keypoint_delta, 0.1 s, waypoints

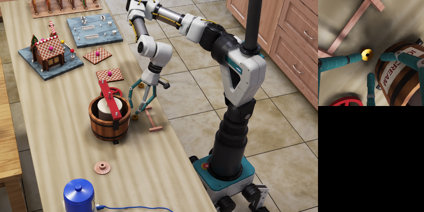R -12 1375 1467, -32 92 -23, -79 -39 -46, 39, tips 0 -26 200, 22 13 200, -23 13 200. Base. Camera 1435, 4 68 73, 100 -6 0

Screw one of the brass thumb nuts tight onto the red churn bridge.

R496514497499498499506503503t500500500i500500500m500500500 B500500500
